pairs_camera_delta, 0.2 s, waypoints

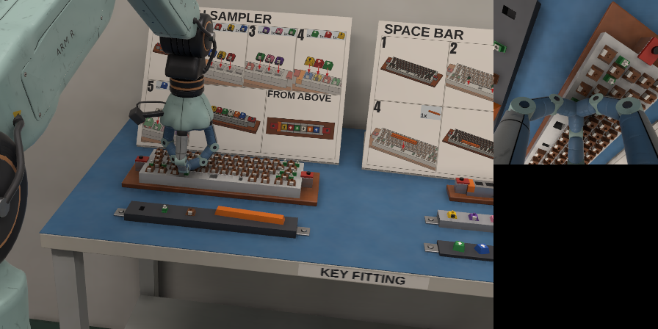R -109 8 1218, -4 90 43, 14 -43 89, 0, tips 0 -6 132, 6 4 132, -6 4 133. Base. Camera 1387, 4 -90 -44

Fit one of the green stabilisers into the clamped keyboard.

position x=-2 y=-5 z=-9 rotation rx=+0.1 ry=+0.1 rz=+0.2 thumb thumb_x=+0 thumb_y=+2 thumb_z=-1 index index_x=-3 index_y=-3 index_z=-3 middle middle_x=+4 middle_y=-3 middle_z=-3 | base forward=+0 left=-1 turn_left=-0.1
